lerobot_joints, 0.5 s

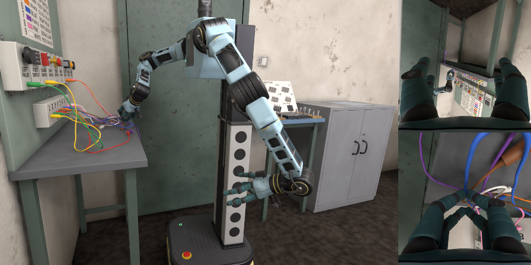R joints 78 37 -120 115 33 -98 53, 436 -243 877, 47 -55 -69, 77 64 0, 0, tips 19 -4 132, 19 8 132, -19 6 132, -19 -4 132. L joints -13 50 -118 43 66 98 -97, 3 365 724, 64 -67 -39, 68 72 -12, 112, tips 19 66 131, 19 -66 131, -19 -66 131, -19 66 131. Torso joints 760. Base. Camera 290 1053 1101, -20 -95 -24, -98 20 2
{"right_j1.pos": 77.6, "right_j2.pos": 37.4, "right_j3.pos": -119.7, "right_j4.pos": 114.9, "right_j5.pos": 32.7, "right_j6.pos": -98.0, "right_j7.pos": 52.7, "right_grip.pos": 0, "right_thumb_x.pos": 18.6, "right_thumb_y.pos": -3.5, "right_thumb_z.pos": 132.1, "right_index_x.pos": 18.6, "right_index_y.pos": 8.1, "right_index_z.pos": 132.0, "right_middle_x.pos": -18.6, "right_middle_y.pos": 6.0, "right_middle_z.pos": 132.0, "right_ring_x.pos": -18.6, "right_ring_y.pos": -3.8, "right_ring_z.pos": 132.2, "left_j1.pos": -13.4, "left_j2.pos": 50.4, "left_j3.pos": -117.9, "left_j4.pos": 43.1, "left_j5.pos": 66.5, "left_j6.pos": 97.5, "left_j7.pos": -97.4, "left_grip.pos": 100, "left_thumb_x.pos": 18.6, "left_thumb_y.pos": 66.0, "left_thumb_z.pos": 131.1, "left_index_x.pos": 18.6, "left_index_y.pos": -66.1, "left_index_z.pos": 131.0, "left_middle_x.pos": -18.6, "left_middle_y.pos": -66.1, "left_middle_z.pos": 131.0, "left_ring_x.pos": -18.6, "left_ring_y.pos": 66.1, "left_ring_z.pos": 131.1, "t1.pos": 759.8, "forward.pos": 0.0, "left.pos": 0.0, "turn_left.pos": 0.0}

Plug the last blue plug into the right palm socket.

{"right_j1.pos": 77.1, "right_j2.pos": 37.3, "right_j3.pos": -118.8, "right_j4.pos": 117.5, "right_j5.pos": 33.8, "right_j6.pos": -98.5, "right_j7.pos": 53.3, "right_grip.pos": 0, "right_thumb_x.pos": 18.3, "right_thumb_y.pos": 25.4, "right_thumb_z.pos": 112.2, "right_index_x.pos": 18.6, "right_index_y.pos": -31.6, "right_index_z.pos": 100.9, "right_middle_x.pos": -18.6, "right_middle_y.pos": -32.3, "right_middle_z.pos": 100.5, "right_ring_x.pos": -18.6, "right_ring_y.pos": 36.0, "right_ring_z.pos": 99.2, "left_j1.pos": -13.4, "left_j2.pos": 50.4, "left_j3.pos": -117.9, "left_j4.pos": 43.0, "left_j5.pos": 66.5, "left_j6.pos": 97.5, "left_j7.pos": -97.4, "left_grip.pos": 100, "left_thumb_x.pos": 18.6, "left_thumb_y.pos": 66.1, "left_thumb_z.pos": 131.0, "left_index_x.pos": 18.6, "left_index_y.pos": -66.1, "left_index_z.pos": 131.0, "left_middle_x.pos": -18.6, "left_middle_y.pos": -66.1, "left_middle_z.pos": 131.0, "left_ring_x.pos": -18.6, "left_ring_y.pos": 66.1, "left_ring_z.pos": 131.0, "t1.pos": 759.8, "forward.pos": 0.0, "left.pos": 0.0, "turn_left.pos": 0.0}
